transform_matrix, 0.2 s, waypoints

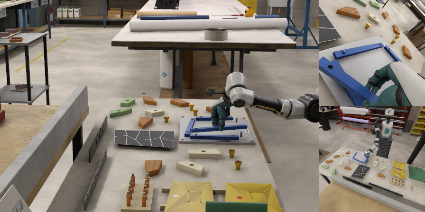R 595 -325 842, -1 1 -100, 14 -99 -1, 15, tips 15 30 124, 24 61 125, 6 60 126, -10 43 56, -22 41 51. Base. Camera 1254 1556 1473, -21 -94 -27, -98 21 1
matrix: 0.990 0.140 -0.006 0.595 0.140 -0.990 0.012 -0.325 -0.005 -0.013 -1.000 0.842; gripper: 0.015; thumb: 0.015 0.030 0.124; index: 0.024 0.061 0.125; middle: 0.006 0.060 0.126; ring: -0.010 0.043 0.056; little: -0.022 0.041 0.051
base: 0.000 0.000 0.000

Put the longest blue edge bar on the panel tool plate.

matrix: 0.947 0.323 -0.005 0.577 0.323 -0.947 0.001 -0.378 -0.004 -0.003 -1.000 0.842; gripper: 0.001; thumb: 0.016 0.042 0.121; index: 0.023 0.055 0.124; middle: 0.006 0.054 0.123; ring: -0.010 0.042 0.056; little: -0.021 0.041 0.052
